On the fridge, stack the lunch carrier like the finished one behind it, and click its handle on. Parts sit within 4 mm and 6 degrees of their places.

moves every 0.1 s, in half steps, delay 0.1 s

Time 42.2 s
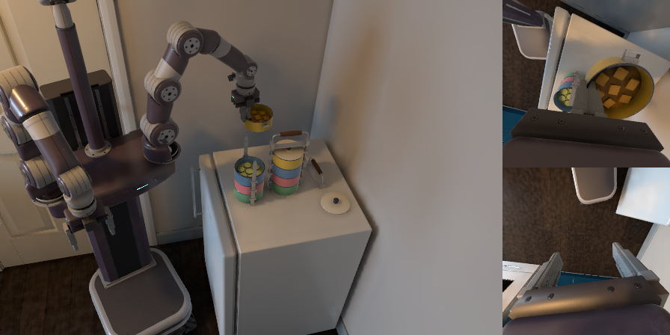C544 R397754440500600500584500554094e358653479 L500753583501600501591499541004e451656553

L466448387500520500500
L484478383498518500500
L500508389498516500500
L509536412498510502500
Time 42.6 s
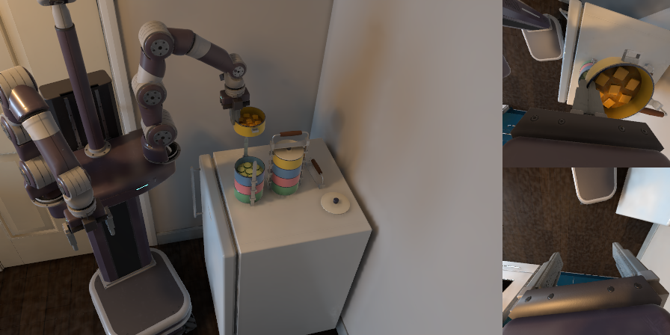C544 R397754440500600500584500554094e358653479 L492743564501600501596499529004e435652541

L512556439496506501500
L508558467
L503548488
L499532496
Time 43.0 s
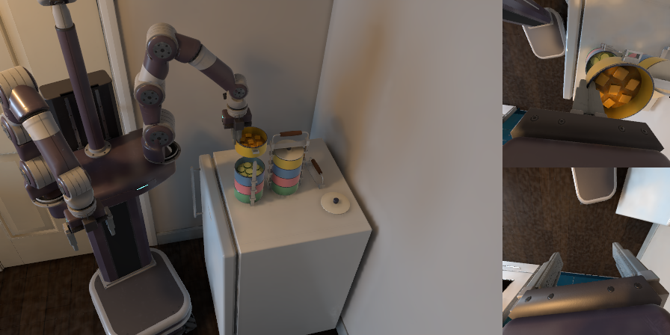C544 R397754440500600500584500554094e358653479 L494753547499600500597501523004e441653540

Re500502500 L498516500e518498502
L498508500
L498504500
L498502500
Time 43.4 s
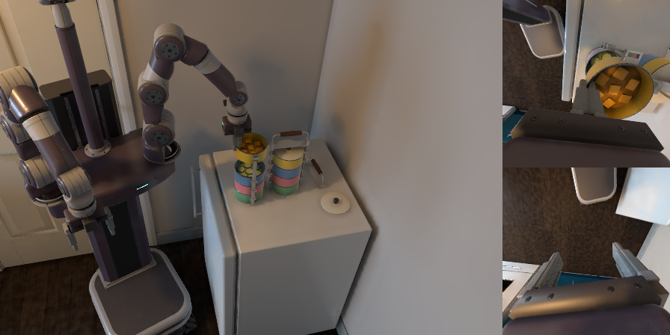C544 R397754440500600500584500554094e358654479 L494759547499600499597501523004e445653541

hold
L498498500
hold
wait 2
L498498500502502498500
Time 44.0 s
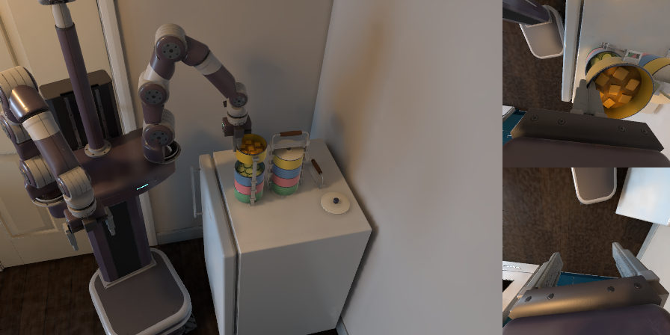C544 R397754440500600500584500554094e358654479 L494760547499600499597501523004e446653541

L496502501
L496506501
L498508502
L498512500
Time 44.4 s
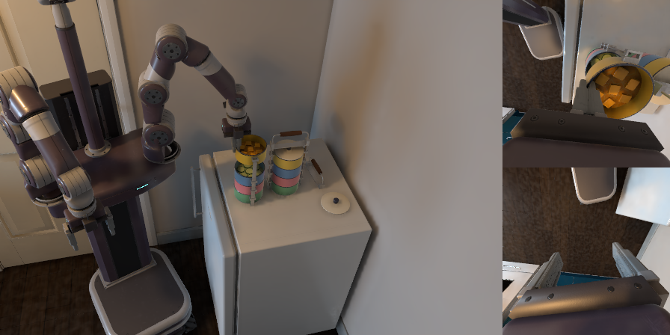C544 R397754440500600500584500554094e358654479 L494761547499600500598501522004e446653541

L498514500
L498508500
hold
hold
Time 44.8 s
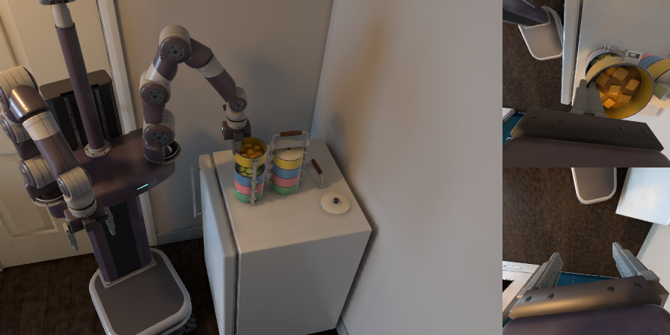C544 R397754440500600500584500554094e358654479 L494764547499600500598501522004e449654541

hold
L498518500
L498542500
L498552500
L500546500
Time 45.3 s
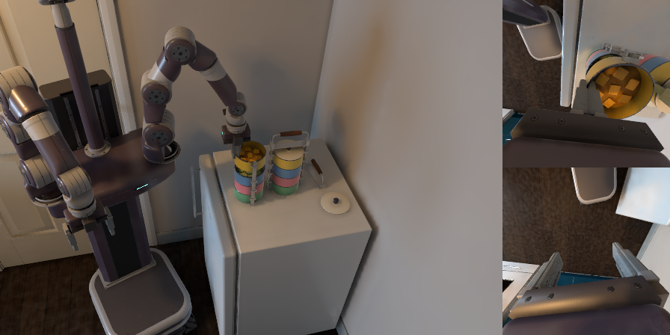C544 R397754440500600500584500554094e358654479 L494770547499600500598501522004e452656542

L498532500
L498518500
hold
L496500500500500500500
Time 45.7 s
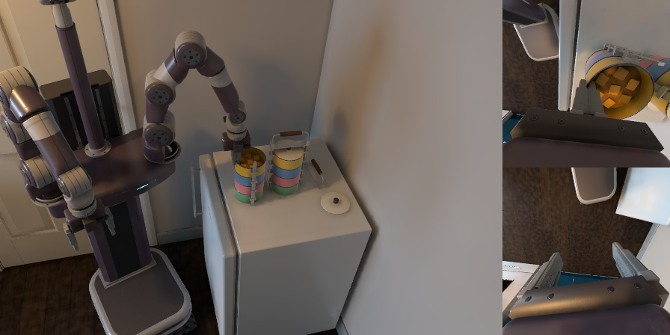C544 R397754440500600500584500554094e358654479 L494776547500600500598500522004e459659543

hold
hold
L498500500500500500527
hold
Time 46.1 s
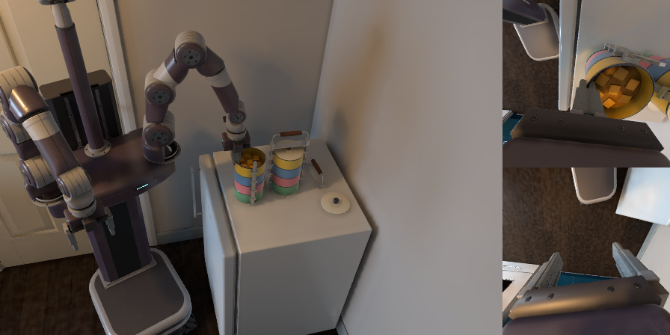C544 R397754440500600500584500554094e358654479 L494776547500600500598500522005e459659543

hold
hold
L498494500
L498474500
L500452500
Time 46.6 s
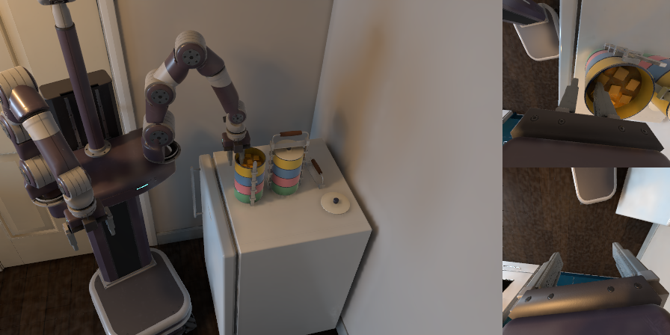C544 R397754440500600500584500554094e358654479 L494777547500600500598500522031e459659543

L510436497500496500500
L525432495500490502512
L554434489500480502500
L583442484500468500500
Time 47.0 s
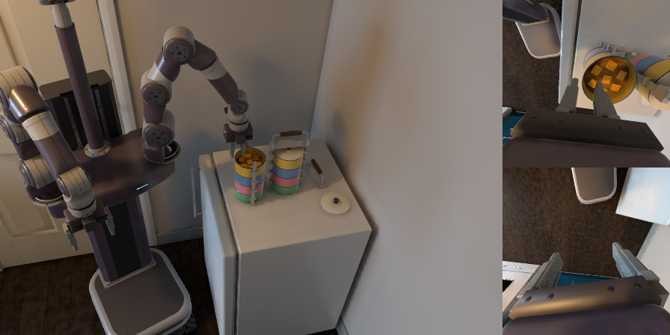C544 R397754440500600500584500554094e358654479 L496766547500600500597500524031e451655541

L605460481500454500500
L615478480500446500500
L619498481498444498500
L621514481495444493500
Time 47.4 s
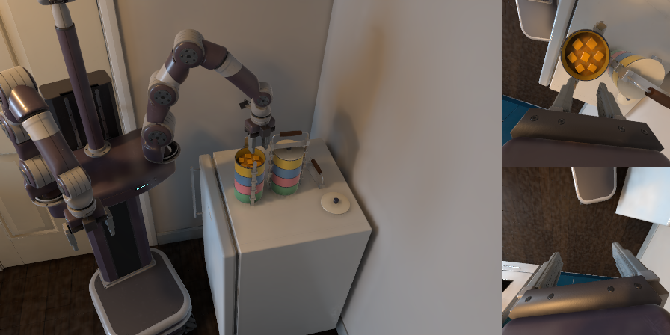C544 R397754440500600500584500554094e358654479 L517755543499600500585501553043e461658540

L621530483491444489500
L619542487488446484500
L616552488489448478500
L614560492491448477500
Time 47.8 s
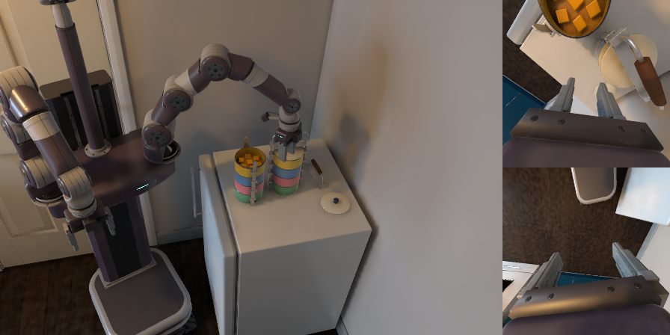C544 R397754440500600500584500554094e358654479 L543761539505600495557501582043e480669540

L609566495491450477500
L607572499493448475500
L602578503495448473500
L596582504497450473500
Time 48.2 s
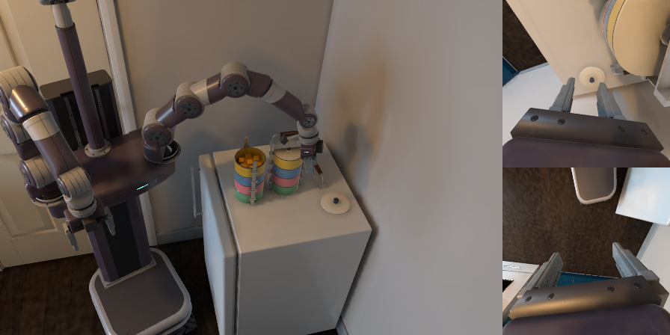C544 R397754440500600500584500554094e358654479 L566775537522597495522500597043e494684540

L590582505499456474500
L580582508501462474500
L565584508503468478500
L554584507504476482500
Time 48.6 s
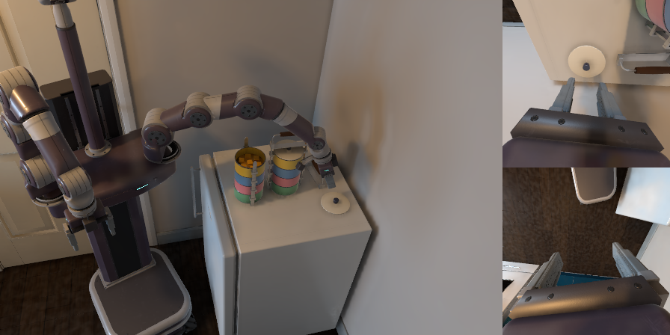C544 R397754440500600500584500554094e358654479 L586792539538592504490500599043e504703538

L532570506502486486500
L512552503501494492500
L500526502
hold
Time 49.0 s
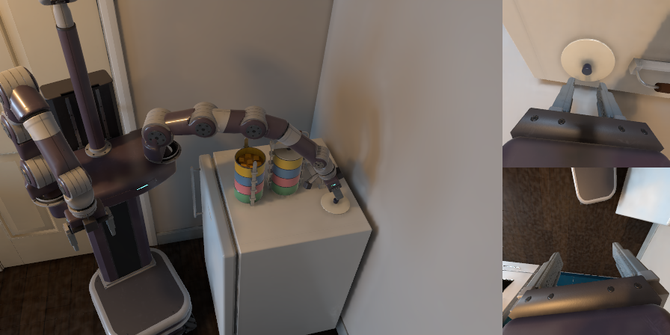C544 R397754440500600500584500554094e358654479 L594807540544589510478500597043e508720536

hold
hold
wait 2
L498498502
hold
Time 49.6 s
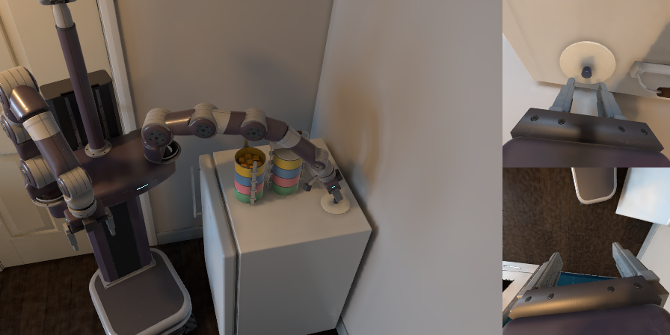C544 R397754440500600500584500554094e358654479 L594809540545589511478500597043e509721536

L498496502
hold
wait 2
L498514498
L499532496498500498500
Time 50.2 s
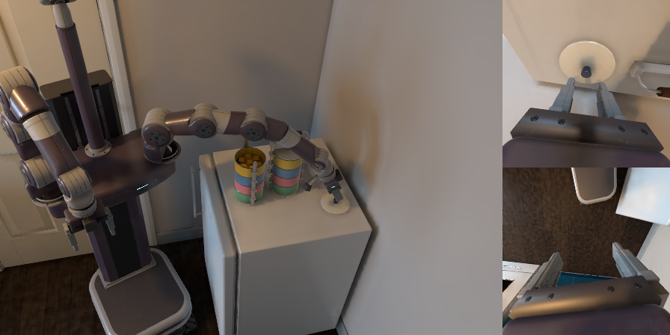C544 R397754440500600500584500554094e358654479 L594809540545589511478500597043e509721536

L499538496
L498530500
L496516500
hold
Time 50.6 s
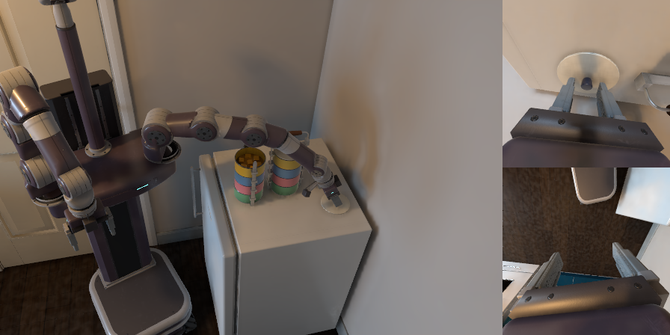C544 R397754440500600500584500554094e358654479 L594817539545589510478500597043e509728536

hold
L498496502500500500460
L498496502500500500460
L498496502500500500475
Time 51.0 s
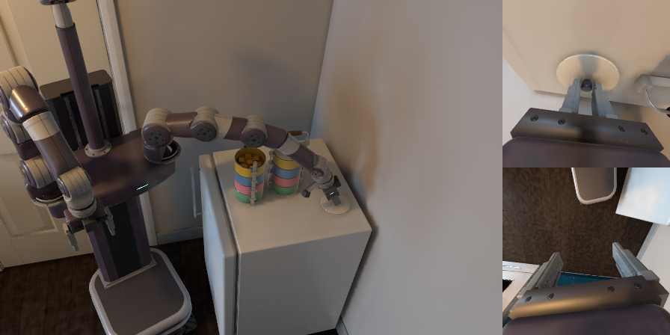C544 R397754440500600500584500554094e358654479 L594817539545588510478500597021e509729536

hold
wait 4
L496496500
hold
hold
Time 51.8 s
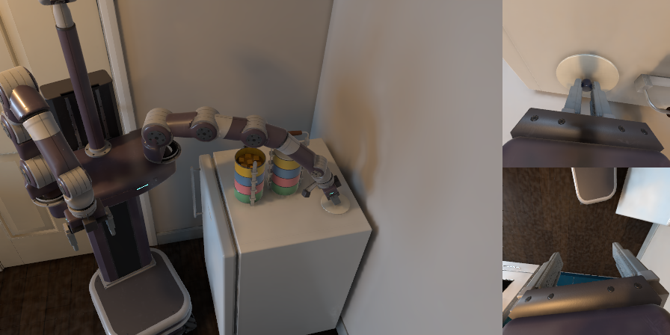C544 R397754440500600500584500554094e358654479 L594817539545589510478500597020e509728536

hold
L496470500
L494440499500502498500
L484408500500508500500
L472390499500516502500
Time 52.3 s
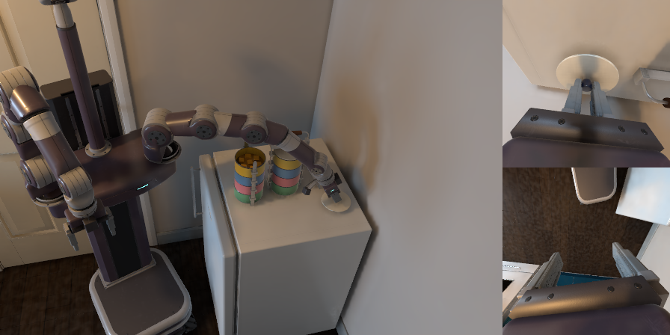C544 R397754440500600500584500554094e358654479 L594813539546588510478500598020e509722536

L460382497500522502500
L452386496500526500500
L448394494500530500500
L444402493502532502500
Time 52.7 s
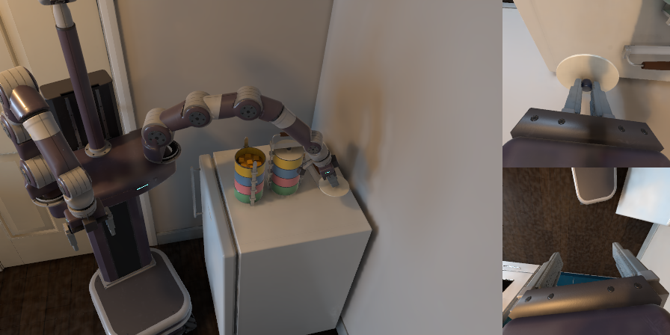C544 R397754440500600500584500554094e358654479 L587788538547588503493500600020e502698538

L438404492502534502500
L431404491500536502500
L418402492500536502500
L408400495500538502500
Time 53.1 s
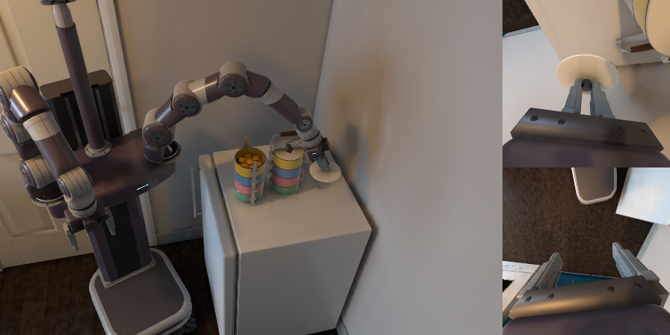C544 R397754440500600500584500554094e358654479 L574768537546588492517500598020e489679540

L397404499500540502500
L391414503500542502500
L384422508500542502500
L379432515500544504500
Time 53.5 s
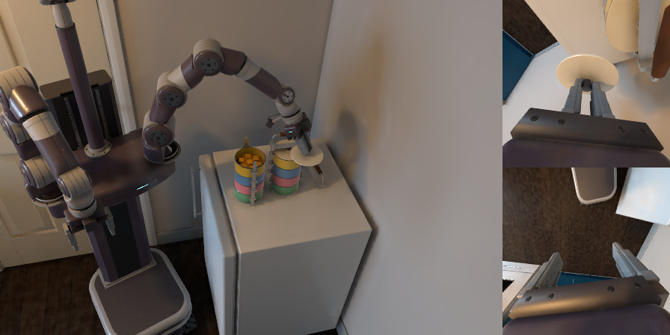C544 R397754440500600500584500554094e358654479 L557751536543588481541499591020e469663543

L372446522500546504500
L370464528500546502500
L379490531500540502500
L393516533500534504500
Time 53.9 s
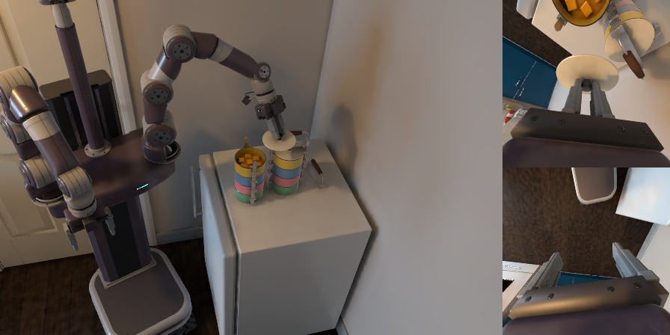C544 R397754440500600500584500554094e358654479 L528737541534588467570500571020e449655544

L416546530500526504500
L438570527502518502500
L462586517502510502500
L479588509502506502500
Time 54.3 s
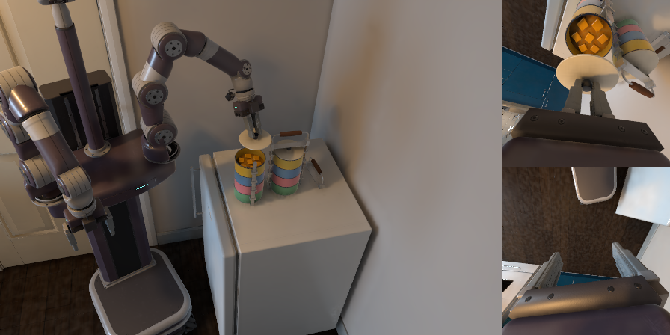C544 R397754440500600500584500554094e358654479 L511743547526588461582501557020e444655546

L490572503500502500500
L494552501
L496528500
L498512500
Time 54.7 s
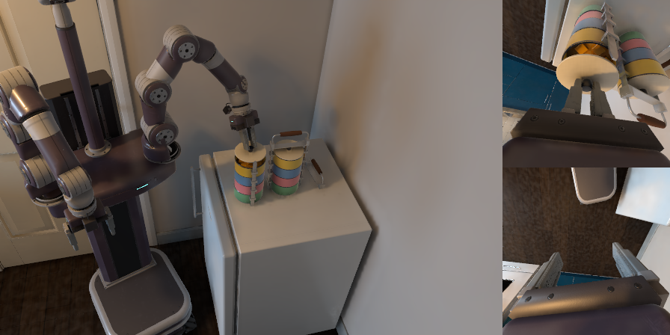C544 R397754440500600500584500554094e358654479 L507762549524589460584501554020e452659551

hold
hold
hold
hold
Le510486503
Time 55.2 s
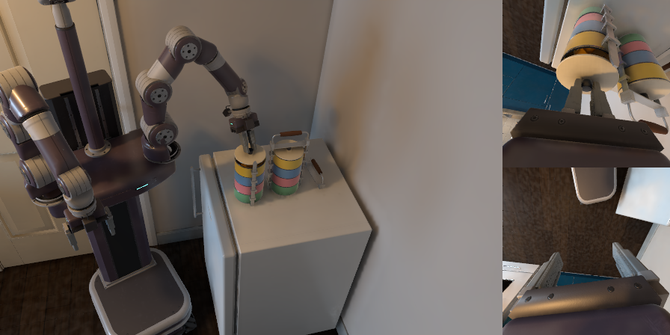C544 R397754440500600500584500554094e358654479 L507763549524589461584501554020e453660551

L498498498
hold
hold
hold
L500512502
